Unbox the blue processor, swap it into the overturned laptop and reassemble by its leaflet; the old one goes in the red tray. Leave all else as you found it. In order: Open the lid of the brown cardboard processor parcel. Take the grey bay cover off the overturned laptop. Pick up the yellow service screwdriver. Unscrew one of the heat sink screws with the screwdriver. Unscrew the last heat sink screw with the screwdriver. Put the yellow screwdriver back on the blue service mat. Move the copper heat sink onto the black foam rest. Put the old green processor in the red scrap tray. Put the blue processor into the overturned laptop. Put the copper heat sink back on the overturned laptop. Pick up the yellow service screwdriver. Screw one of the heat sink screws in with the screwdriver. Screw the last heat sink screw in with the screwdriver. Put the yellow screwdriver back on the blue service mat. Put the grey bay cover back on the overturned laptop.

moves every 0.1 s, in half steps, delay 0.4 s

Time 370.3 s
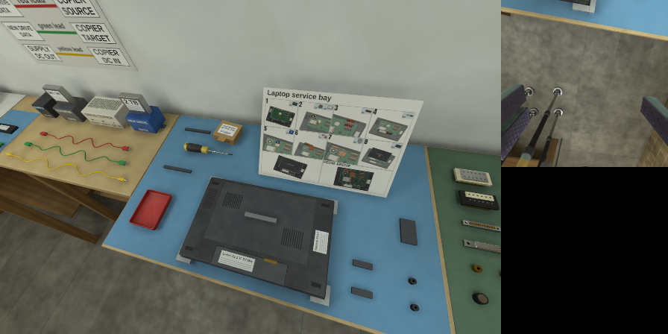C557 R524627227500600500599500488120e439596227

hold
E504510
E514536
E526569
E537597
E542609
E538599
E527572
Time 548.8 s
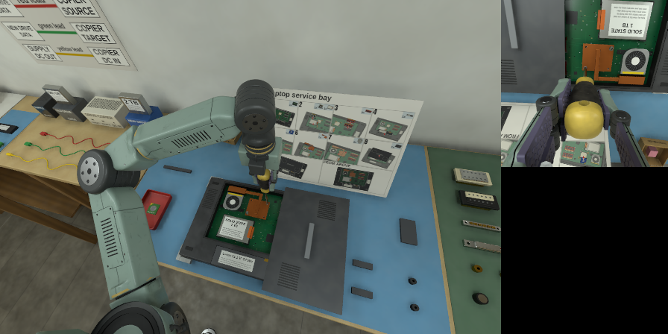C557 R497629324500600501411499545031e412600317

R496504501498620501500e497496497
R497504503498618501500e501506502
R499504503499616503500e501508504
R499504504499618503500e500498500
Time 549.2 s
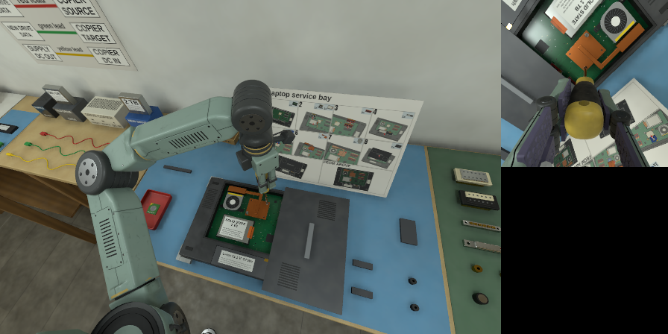C557 R496629324500600501476499597031e411600317

R499504504498616501500e500498500
R499504504498618501500e501502502
R501504504501618502500e503502501
R503504501501618502500e505504502
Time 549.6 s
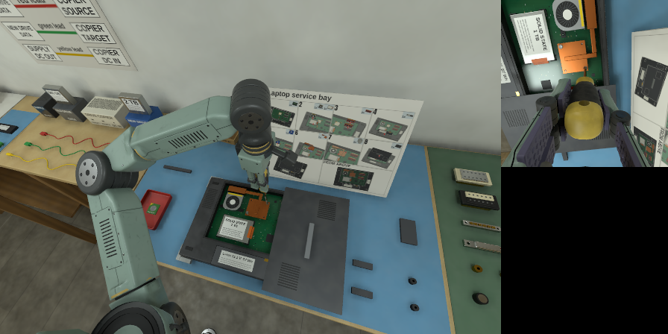C557 R495629325500600501558499581031e411600317

R503504501501608502500e502496499
R501504502500570500500
R501504502500526500500
hold
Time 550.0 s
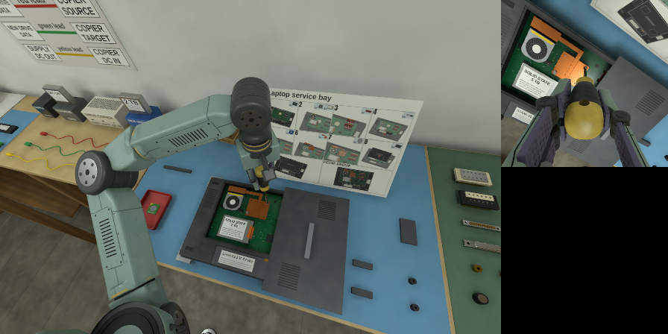C557 R496630325500600501600500508031e411600317

R500504500
R500502500
R500496500
R500490500500492500500e499484492
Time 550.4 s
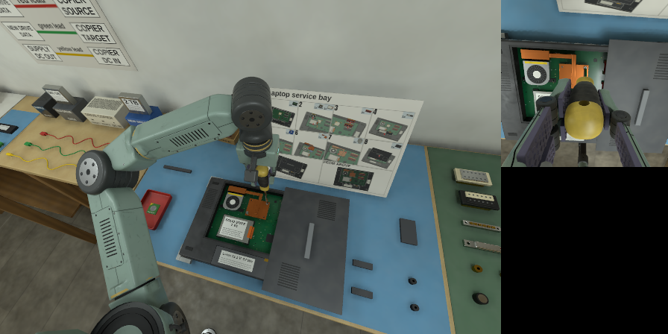C557 R496630326500600500597500477031e412600317

R497490499500452500500
R497494497500408500500
R497498499500386500500
R499498498500386500500e492476484
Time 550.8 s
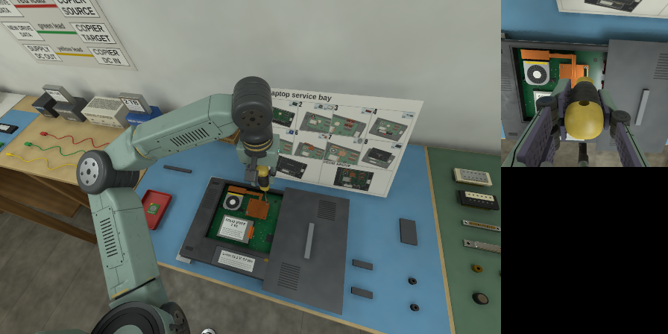C557 R496629326500600500598500479031e411599316

R499498496499386498500e498502501
R499500496499386498500e499508504
R499500496500386500500e499498498
R501500496500386500500e501496497
